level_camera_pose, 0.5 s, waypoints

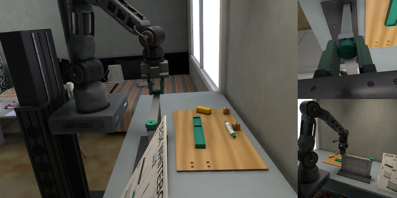R 7 236 772, 0 100 -1, 100 0 -3, 29. Base. Camera 446, -3 33 94, 100 9 0
R502559443500600499600500497029 B500500500

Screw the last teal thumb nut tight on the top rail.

R502559443500600500600500496040
